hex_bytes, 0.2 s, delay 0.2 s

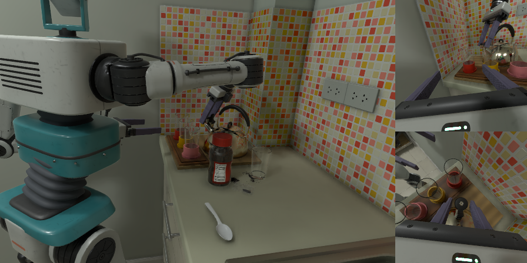R 54 304 1094, -37 89 26, 58 0 82, 54. L -189 338 1064, 76 13 63, 64 1 -77, 128. Base. Camera 437, 2 32 95, 100 -5 0

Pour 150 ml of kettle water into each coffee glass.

7DB7FE6F37EE8E87F48DF800800800800800800000800800800
